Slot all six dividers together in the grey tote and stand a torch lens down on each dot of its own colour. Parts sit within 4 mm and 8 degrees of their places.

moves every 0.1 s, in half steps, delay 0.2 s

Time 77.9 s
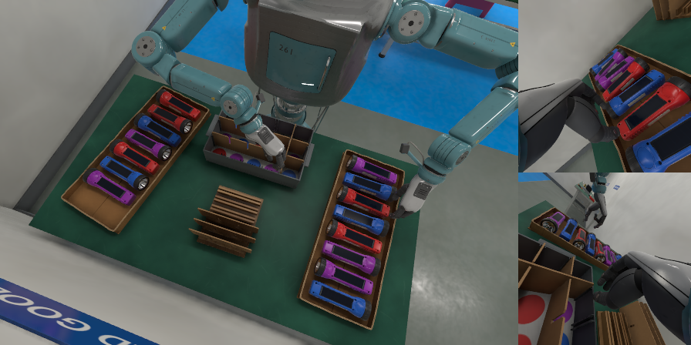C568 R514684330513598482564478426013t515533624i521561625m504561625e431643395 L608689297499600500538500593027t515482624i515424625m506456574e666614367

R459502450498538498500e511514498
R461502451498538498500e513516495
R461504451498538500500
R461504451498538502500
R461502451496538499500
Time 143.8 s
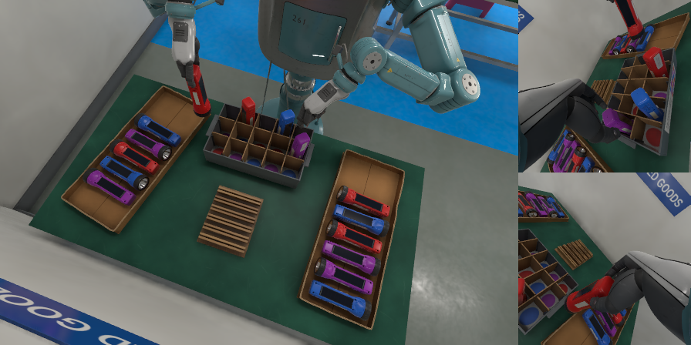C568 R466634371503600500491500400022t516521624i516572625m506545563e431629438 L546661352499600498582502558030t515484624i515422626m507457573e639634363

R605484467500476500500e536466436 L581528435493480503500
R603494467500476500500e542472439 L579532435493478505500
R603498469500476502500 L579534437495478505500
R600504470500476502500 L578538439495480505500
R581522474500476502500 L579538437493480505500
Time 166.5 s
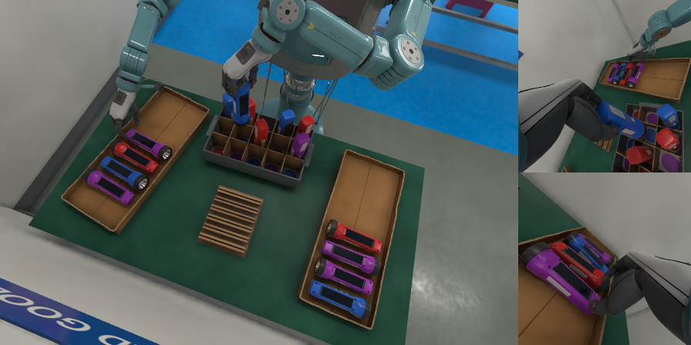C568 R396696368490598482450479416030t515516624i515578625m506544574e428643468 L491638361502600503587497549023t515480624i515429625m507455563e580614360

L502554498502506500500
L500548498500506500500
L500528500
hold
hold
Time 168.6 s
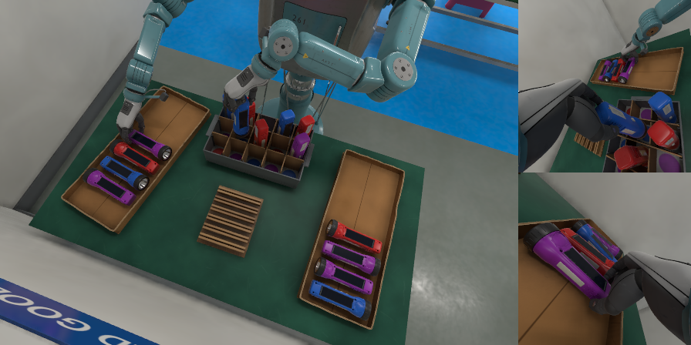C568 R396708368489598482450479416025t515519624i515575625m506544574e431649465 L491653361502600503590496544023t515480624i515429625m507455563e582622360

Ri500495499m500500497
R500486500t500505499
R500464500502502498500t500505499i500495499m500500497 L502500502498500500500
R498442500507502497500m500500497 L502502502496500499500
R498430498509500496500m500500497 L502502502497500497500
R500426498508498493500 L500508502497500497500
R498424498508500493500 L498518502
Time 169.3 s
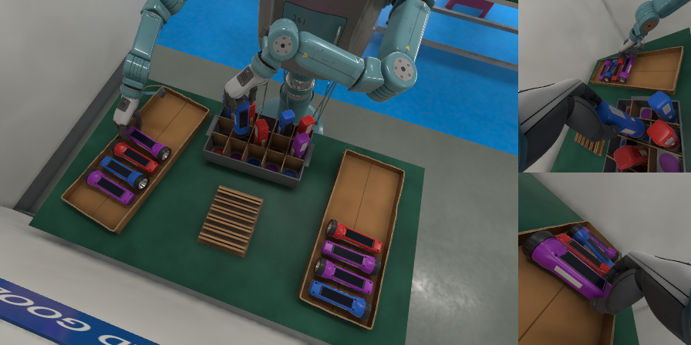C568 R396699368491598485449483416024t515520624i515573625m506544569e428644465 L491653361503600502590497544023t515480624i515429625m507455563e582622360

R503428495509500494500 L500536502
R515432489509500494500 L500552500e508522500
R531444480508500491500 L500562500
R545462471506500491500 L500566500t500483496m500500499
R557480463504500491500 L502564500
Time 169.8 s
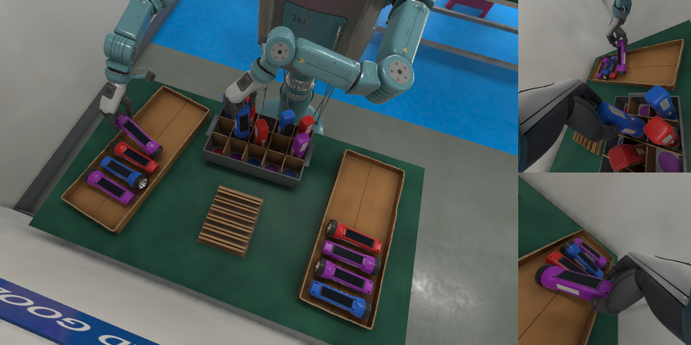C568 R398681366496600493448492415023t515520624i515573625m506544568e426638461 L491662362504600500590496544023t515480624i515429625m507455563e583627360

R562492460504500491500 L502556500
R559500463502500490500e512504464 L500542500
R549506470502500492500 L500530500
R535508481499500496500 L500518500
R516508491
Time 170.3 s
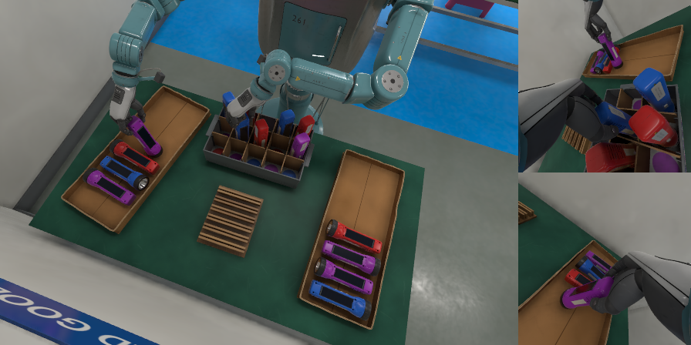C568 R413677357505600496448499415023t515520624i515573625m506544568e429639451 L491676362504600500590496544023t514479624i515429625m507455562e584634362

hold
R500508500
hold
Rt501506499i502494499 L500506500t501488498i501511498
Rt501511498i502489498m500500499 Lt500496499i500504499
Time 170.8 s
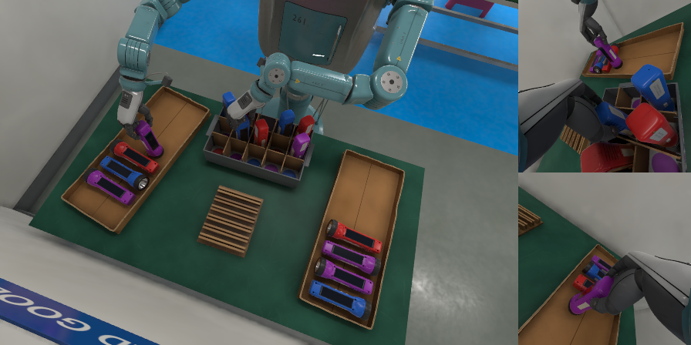C568 R416677355505600495448499415023t515520624i514573625m506544567e430640450 L491677362504600500590497544023t514480624i515429625m507455562e584634362

R498504502502498498500t501516497i502485497m500500498 L500504500t500501500i500499500
R498482502502494498500i502485497m500500497 L500502500t500501500i500499500
R500452500500490500500t502517497 L500498500t500501500i500498500
R510420502500484502500m500501498 L500484500t500501500i500497500
R525408505500480500500 L500468502t500503500i500496500
R549414508502478500500 L500450502
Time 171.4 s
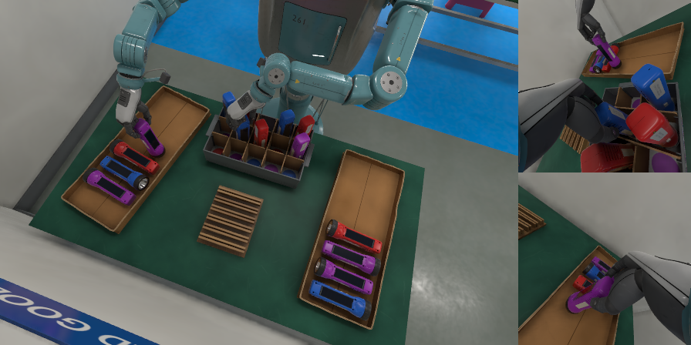C568 R417671355506600496453499412022t515521624i515572625m506544564e429636449 L491677362504600500590496544027t513483624i515427625m507455562e584634362

R571426513502480500500 L502442498
R583434516502480502500 L518440483498496502500t501500500i500499500m500501505
R585436516502478502500 L537446469498492502500i500499500m500501506
R585436514502478500500 L557466451497488503500t501499500i500499500m500500506e556480477
R585436514502480500500e503476476 L573488438497486503500m499500506
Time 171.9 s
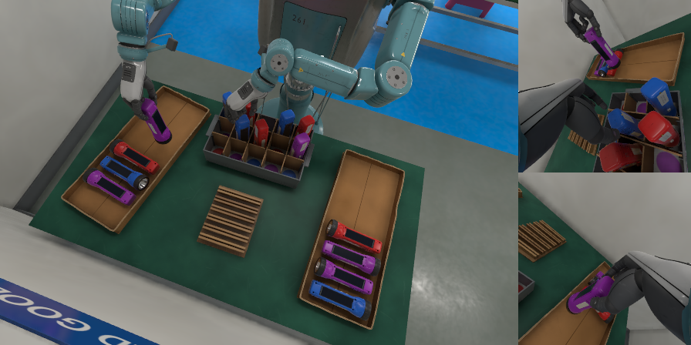C568 R433650358504600498470500404022t515521624i516572625m506545563e428631447 L494664360503600499589497546031t514485624i515424625m507456565e586627359

R586440516500480500500e506474473 L580500431497486503500m499500505
R588442517500478500500e508476471 L582500432497484503500t501500500m500501504
R592452518502478500500 L582500432495484503500
R596462518502478500500 L582500430495484503500i500499500
R600474519502480500500 L582504432497484503500m500500501
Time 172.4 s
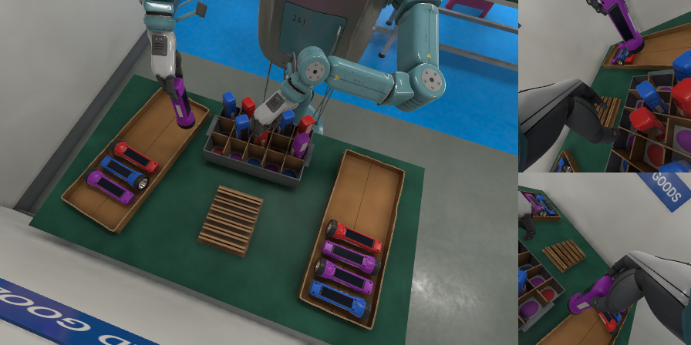C568 R456634362503600499490500401022t515521624i516572625m506545563e429625440 L513660343500600497582502557030t515484624i515423625m506456573e607627355

R602482520502480500500 L580504431497484503500
R605492518502478500500 L580508431495484503500
R605496518502478500500e528490455 L580514431495484503500
R604498520502480500500e525476460 L580522433495486503500
R604498520502480500500e530474457 L577528435495486503500
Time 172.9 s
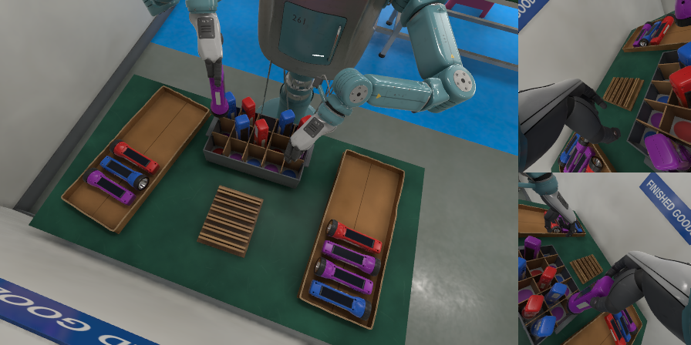C568 R483629367502600501509501400022t515521624i516572625m506545563e436623428 L535662324497600493573507568030t515484624i515422625m506457574e626629358

R604500520500478502500e539482451 L577530435497484503500
R598506519500478500500 L577534435497484503500
R574526516502480500500 L577534435495484505500
R545544510502482500500 L577534435495486505500e537504518
R520556504500486500500 L575534434495486503500e530502514
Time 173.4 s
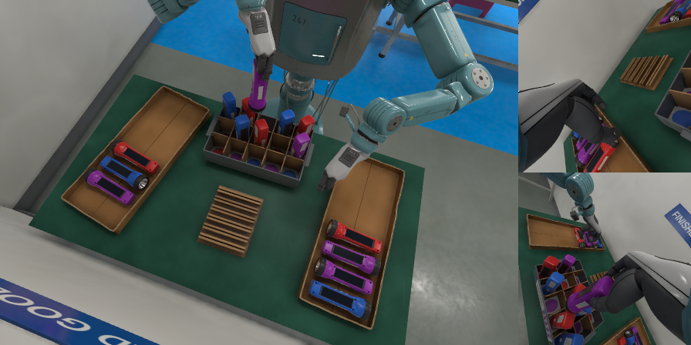C568 R509630373500600502528502404022t515521624i516572625m506545563e445619417 L555670307495599489563511577030t515484624i515422625m506457574e640631363

R506558501500488500500 L575534434495484503500e522504513
R500558500502488500500 L575534436497484503500
R500556500500488500500 L577534437497484503500
R500554500500490500500 L577534435495486503500
R500546500500492500500 L575536436495486503500
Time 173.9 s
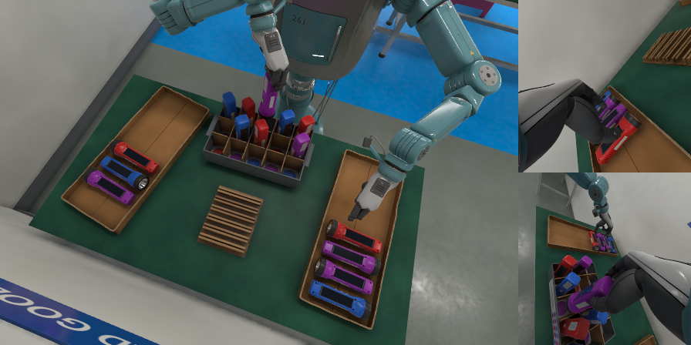C568 R514644374499600503540504408022t515521624i516572625m506545563e444629420 L575678289493599485551516585030t515484624i515422625m506457574e645633366

R500528500 L570544439495486503500
R500508500500498500500 L560554447495488503500
L542558466498492502500
L520552482498496502500
L508532493
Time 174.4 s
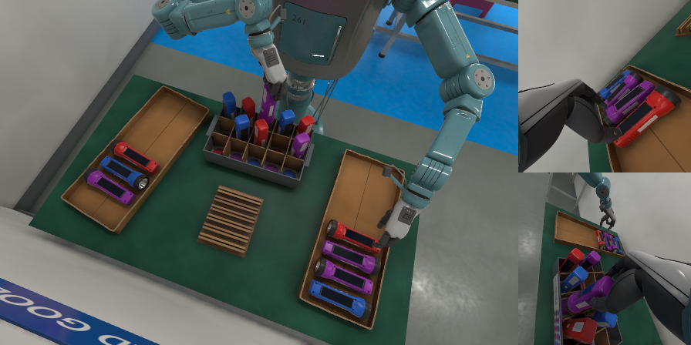C568 R514652374499600503544503410022t515521624i516572625m506545563e443633422 L593690273492598481540520589030t515484624i515422625m506457574e642637366

hold
hold
hold
L498516500
L496532499
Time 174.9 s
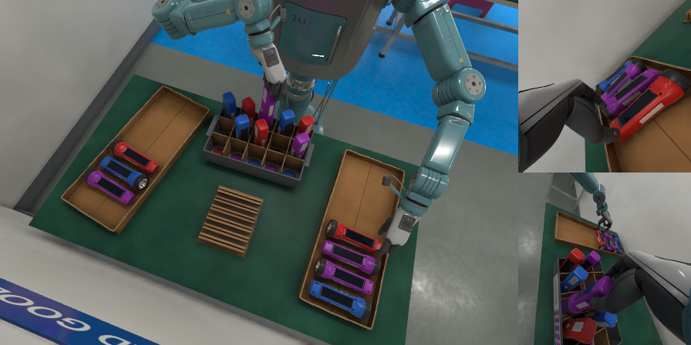C568 R514652374499600503544503410022t515521624i516572625m506545563e443633422 L595696272492598480539521590030t515484624i515422625m506457574e641639366

L496540499502500500500
L498540498
L500538500
L500534500
Rt503515497m500500499 L500520500
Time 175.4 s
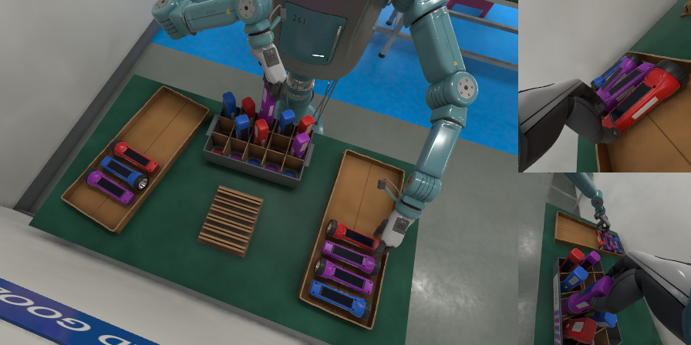C568 R514652374499600503544503410022t515521624i516572625m506545563e443633422 L594704272491598481539521590030t515484624i515422625m506457574e636643365

hold
hold
hold
Lt500495500i500505500
hold
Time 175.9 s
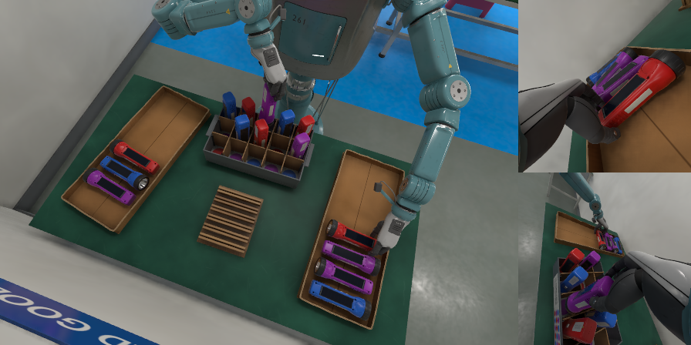C568 R514652374499600503544503410022t517521624i516572625m506545563e443633422 L594708272492598481539521590030t515484624i515422625m506457574e635644365

Li500505500
Lt500496500i500505500
Lt500499500i501502500
Rt500516497 Lt500497500i501504500m500500497
R500502500 L500486500502500498500
R498504498500500498500 L498464498505500497500t500495499i500505499m500500497e512474492
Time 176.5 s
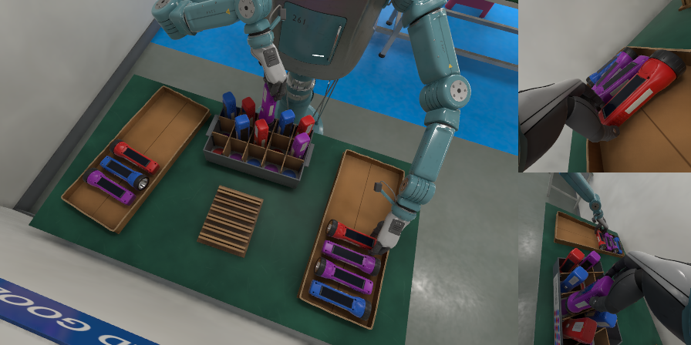C568 R514652374499600503544503410022t517521624i516572625m506545563e443633422 L594708272492598481539521590024t515481624i515426625m506457574e635644365

R498512498 L498442498507500497500t500494499i500505499m500500497e515464489
R500524500500502498500 L498430498507500497500m500500497
R500538500 L498424498509500496500m500500497
R500554500 L498426498509500496500
R500564500 L492428498509500496500
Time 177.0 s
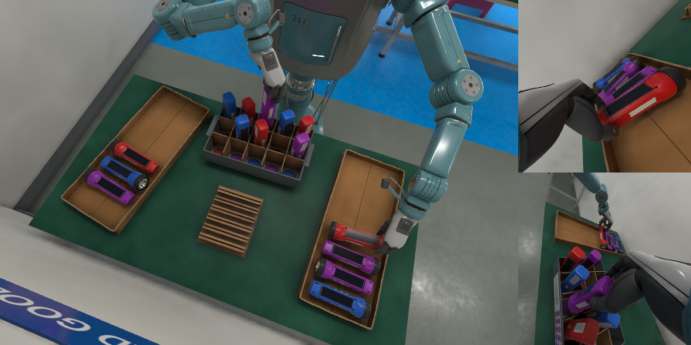C568 R514657373500600504544503410022t516521624i516572625m506545563e443636424 L594693271495599487539514591023t515480624i515427625m506456568e638636363

R500568502 L483432503511500498500
R500562502 L465442511513500499500
R500554500 L449462520512500501500
R500542500 L435482525512500501500
R500530500 L433494527510500502500
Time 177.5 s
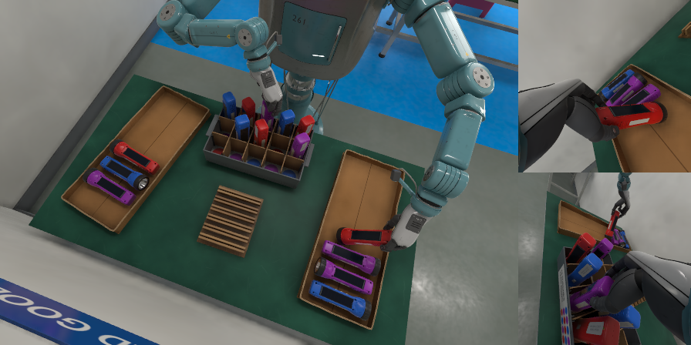C568 R514674373500600504544503410022t516521625i516572625m506545563e443645430 L588678274496600496539505592023t515480624i515427625m506457568e635629360

R500518500 L437502526509500504500
L446508523e483500494
L462510516503500503500e491500496
L482510506e496502499
R500508500
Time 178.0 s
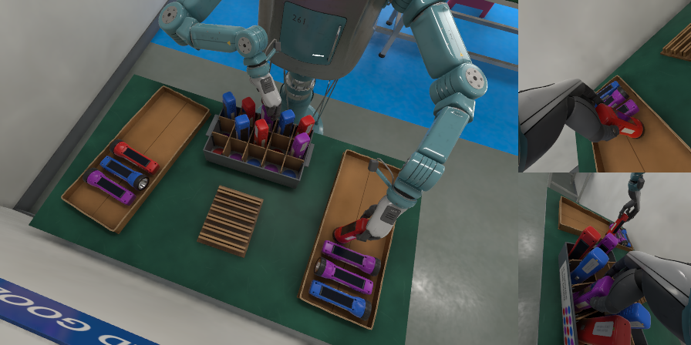C568 R513677373500600503544503410022t516521624i515572625m506545563e443647431 L572677280494600502539500592023t515480624i515427625m506456567e630628358

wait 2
Rt501512498i501489498 Lt502493499i501506499
R500506500t500504499i500496499 L502504500502502500500t502488498i502511498
Rt500499500i500501500 L502482500502504500500t502483497i502516497m500499498
R500502500t500499500 L502454500500508500500
R500488500t500499500i500502500 L494422509498512500500m500500497
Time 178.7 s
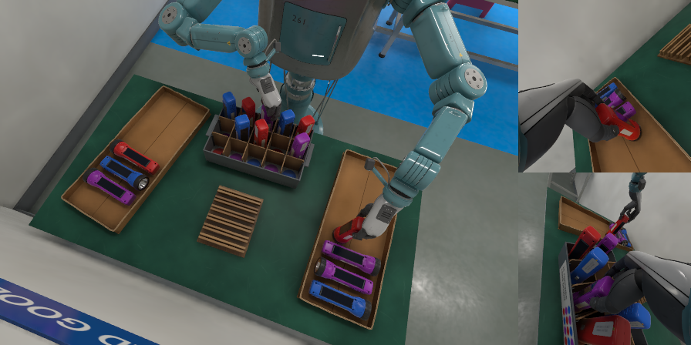C568 R513677373500600503544503410024t515520624i515573625m506545562e443647431 L572676280494600503541499591022t515479624i515428625m506456567e629628358

R500470500t500499500i500503500 L485408523500516498500i502516496m500500498
R500450500t500497500i500504500 L470414543500516498500
R496440499i500502500e496464483 L457428560500516498500
R477440493498506500500t500497500m500500501e487460493 L452440572500516498500
R452448486496514501500m500499505 L450440573498516498500
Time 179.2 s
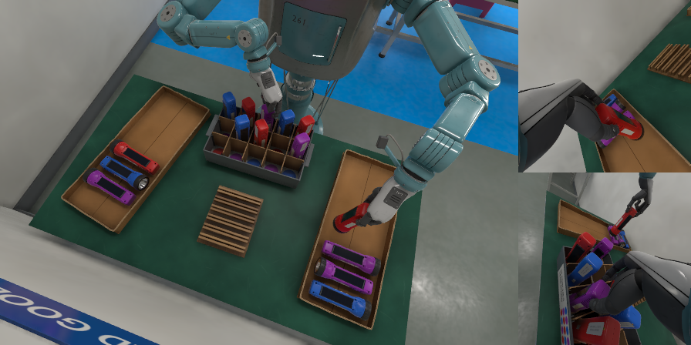C568 R513668373500600503544503410029t515517625i515577625m506545562e443642428 L566655289496600503552499585022t516479624i515428625m506456564e632620358

R425468476496520501500t500499500i500501500m500498507 L450442573500516498500
R404488469494526501500m500498508 L448440573500516498500e493470496
R397500466494530501500m500500506 L448442573500516498500
R394504467492530500500m500500504 L448444573500516498500
R397508466492528500500t500501500 L447450577500518498500
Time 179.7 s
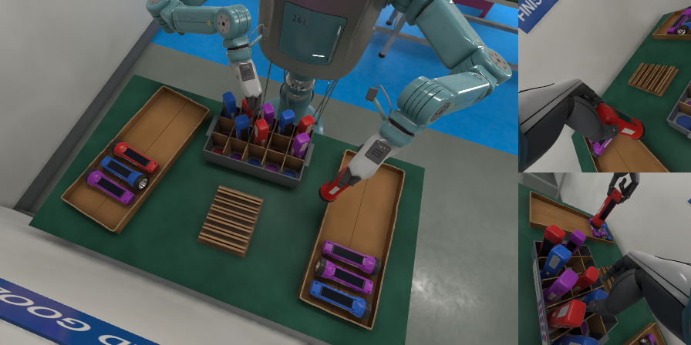C568 R493661366500600499525499403030t515515625i515578625m506543572e435637436 L553640308498600502564499577022t516479624i515428625m506455564e631614357

R397514466493528503500m500500502 L444458580500518498500
R398522468493528503500 L442468582500516498500
R400528469492528500500 L441478584500516498500
R402534469492528500500 L441486586500516498500e462484494
R402540469493528503500 L439494587500516498500e456482495
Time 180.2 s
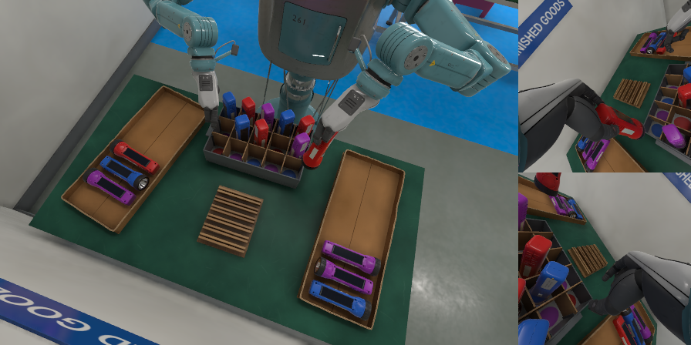C568 R466665357498600492500492400030t515516625i515578625m506543574e430637446 L538630330501600502575498566022t516479624i515428625m506455564e623609355

R404542469493528503500 L440500588500516498500
R405542467491528502500 L444504582500516498500
R404540469491528502500 L456526562500516498500
R405540467491526502500e505508495 L474546537500514498500
R407540468492526500500 L488556516500512500500
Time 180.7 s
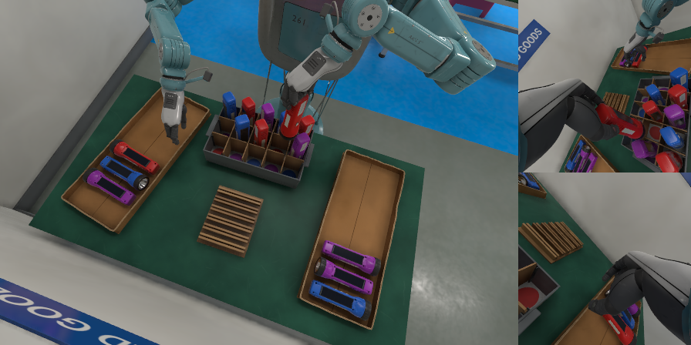C568 R440676349494599487474486404030t515516625i515578625m506543575e430641449 L524631351503600501584497554022t516479624i515428625m506455564e611607354

R409542468494526501500 L497558505500510500500
R412552471493526503500 L500558500500508500500
R422560473493524503500 L500556500500508500500
R449562481496516501500 L500554500500508498500
R477554491 L500546500500508498500
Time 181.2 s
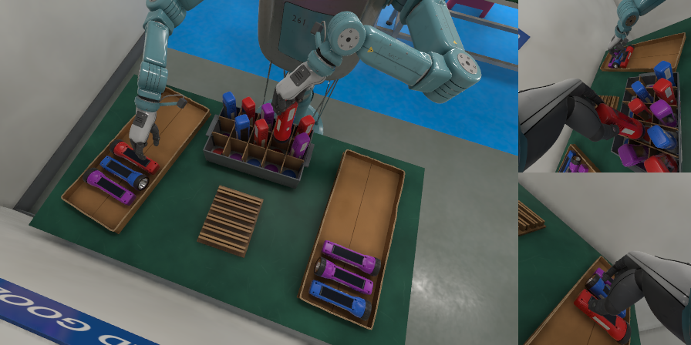C568 R416689341490598483453481414030t515516625i515578625m506543575e434644443 L522646353504600501588496547022t516479624i515428625m506455564e612616354

R495532497498502502500 L500526500
R500512500
hold
R500500498
hold
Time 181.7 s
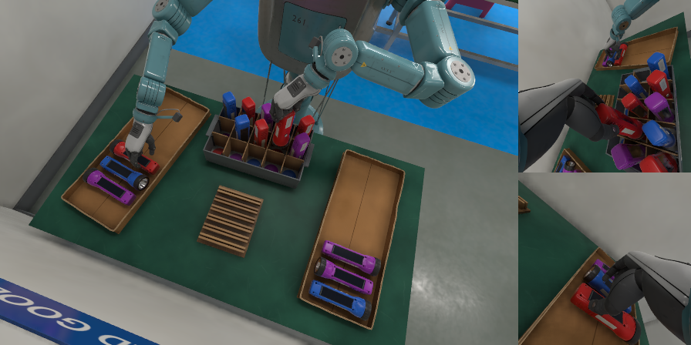C568 R413696340489598482451479415030t515516625i515578625m506543575e436647442 L522653353505600501590495543022t516479624i515428625m506455564e613619354

hold
R500522500 L502500500
R498544498
R498556498
R500550500
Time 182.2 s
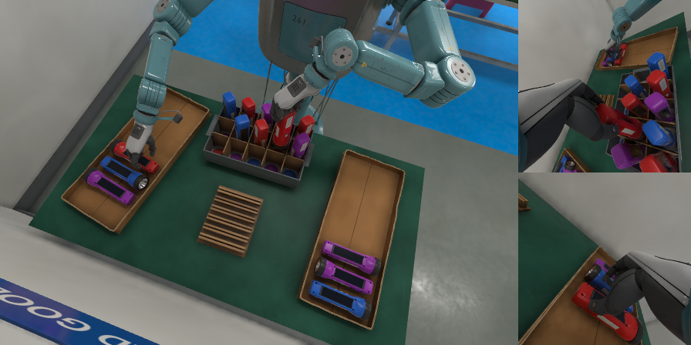C568 R412701340489598482451479415030t515516625i515578625m506543575e438649441 L522653353505600501590495543022t516479624i515428625m506455564e613619354

R502530502
hold
R500500500
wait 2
Rt500505500i500496500
hold
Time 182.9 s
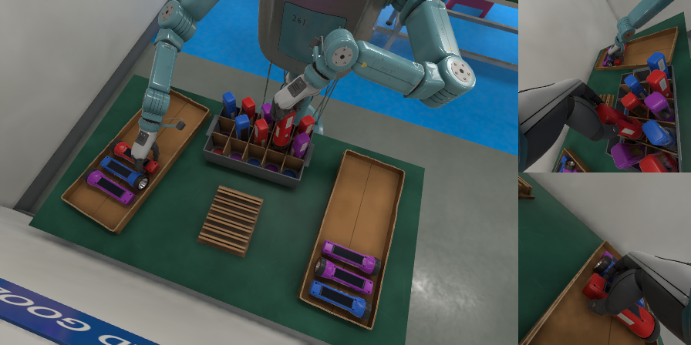C568 R412708340489598482451479415030t515516625i515578625m506543575e440651440 L522653353505600501590495543022t516479624i515428625m506455564e613619354

Rt500505500i500496500
Rt500505500i500501500
Rt500503499i500497500m500500499
Rt500503499i501495500m500500497
R498488500500500498500t500503499i501493499 L498500500498500500500
R498464498503500497500m500500497 L497502497496500501500
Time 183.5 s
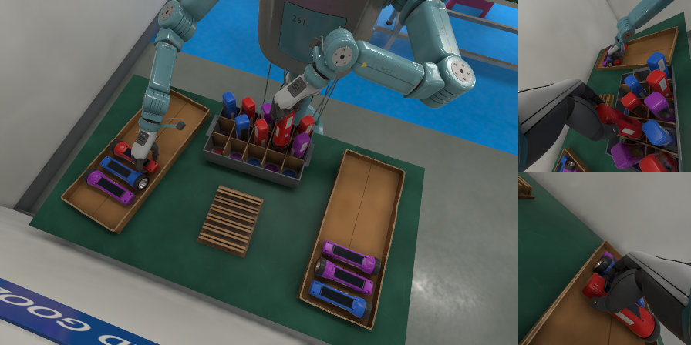C568 R412708340489598482451479415023t516521624i515575625m506543573e440651440 L522653353505600501590495543022t516479624i515428625m506455564e613619354

R498442498505500495500t500505499i500496499m500500497e482466496 L497510497
R498430498507500495500i500497500m500500497 L498522500
R498426498509500496500m500500497 L498536500
R498426498509500494500 L500550500
R492428500509500494500 L500562498e507526504
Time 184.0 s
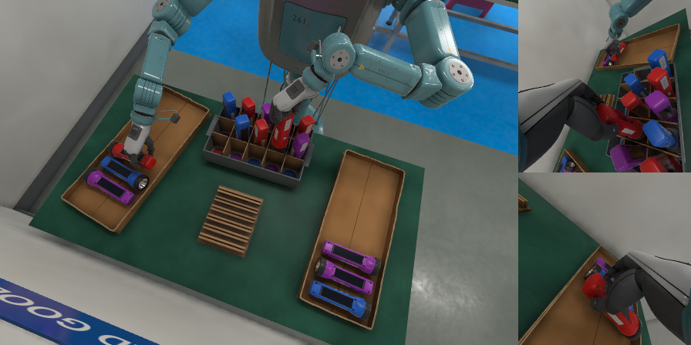C568 R412693340493599487450485415023t516521624i515574625m506543568e437644439 L522657353504600499590497543022t516479624i515428625m506455564e613622355

R482432508509500496500 L500568500
R466444517511500498500 L500566500
R449464526513500499500 L500556502498500500500
R440482530513500499500 L500542500
R438494534510500500500 L500530500
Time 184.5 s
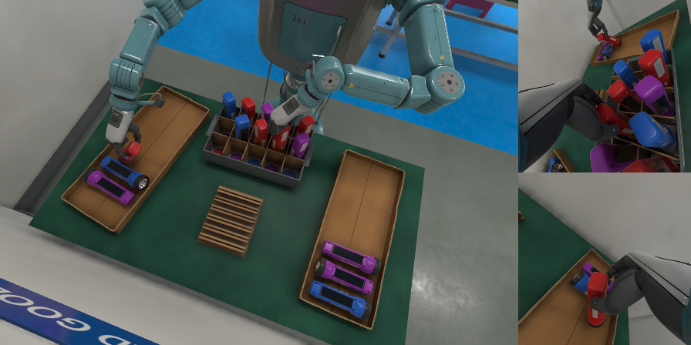C568 R405678343496600497449495414023t515521624i515574625m506543567e434635437 L522674353504600499590497544022t516479624i515428625m506455564e614630356

R442502535509500504500 L500518500
R449508530
R463510521503500503500
hold
hold
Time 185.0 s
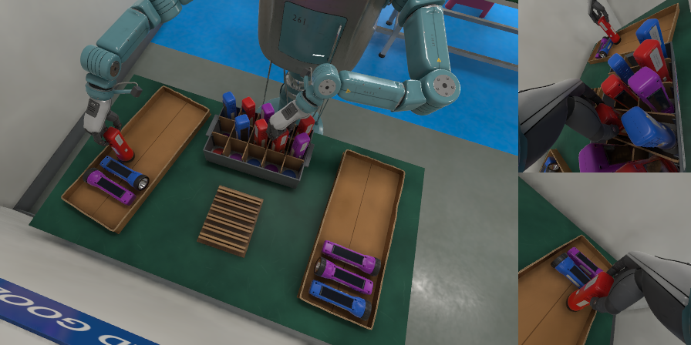C568 R392677351495600503450500414023t516521624i516574625m506544567e432632438 L522677353504600498590497544022t515479624i515428625m506455564e614632357

hold
R500506500t500505500i500493499 Lt501488498i502512498m500500499
R500502500t500510499i501488498 Lt500496499i500504499
R500478498502494500500t500515497i501484496m500501498 L500506500t500501500i500499500m500500501
R504450499500488498500 L500502500t500501500i500499500m500500501
R516420503500480498500t501516496i502484496m500500497 L502488502t500501500i500498500
R532410511501474496500m500501498 L502470502t500502500i500498500
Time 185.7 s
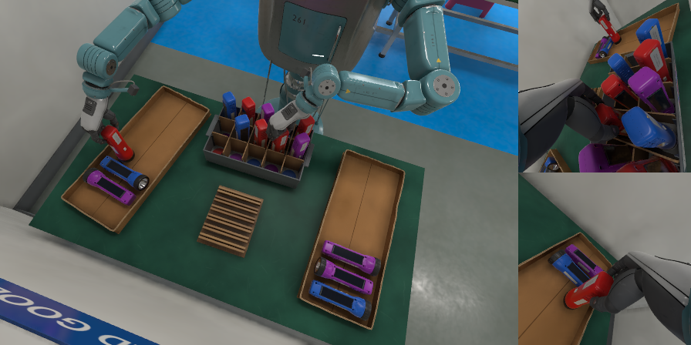C568 R391675351495600504452501412022t516522624i515572625m506544566e432631438 L521677352504600498590497544024t515481624i515427625m506455563e614632357

R557420520501472494500m500501498e479474532 L500450500t500504500i500496500
R580440527501474494500e478484544 L502440498500498500500
R591450532503474497500 L515440487500494502500i500498500m500501502
R593452532503474495500 L531448470497488503500m500501506
R593454532503474495500 L552470450497482505500t501500500m500501507
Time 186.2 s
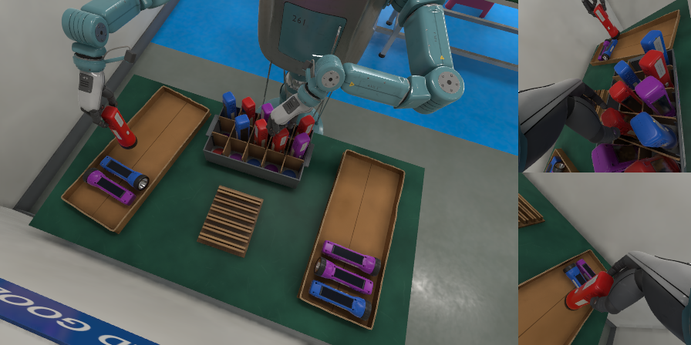C568 R405655356497600503473502404022t516522624i515572625m506545563e427625446 L522666352504600498590497544030t515484624i515423625m506455564e615626355

R593454532501474494500 L565490436496476507500m500500506
R593452532501474494500 L572504431494472507500m500500504e571498513
R593452532501474494500 L574510432492472507500m500500503
R594452530501474494500 L572518431494474507500
R594452530503474495500 L569524433494474507500
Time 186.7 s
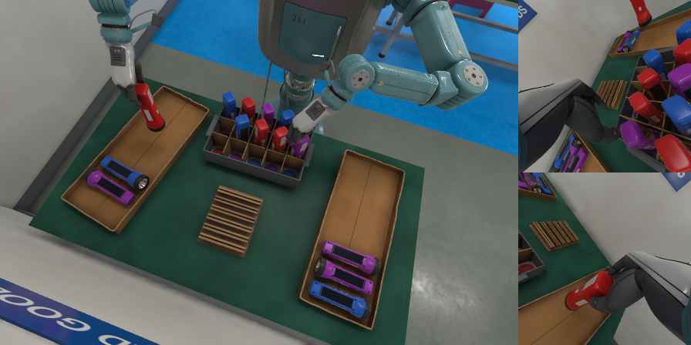C568 R429643365499600504497504400022t516522624i515572625m506545563e425623452 L537662337499600494579504561030t515485624i515423625m506457573e631624358

R596454531503474495500 L569532435494474507500
R595458533502476492500e502484488 L569538435494474507500
R597464533502474492500e503486486 L567540435495474505500
R599472533503474495500 L565540436493476505500
R601482534503474495500 L564542438494476507500
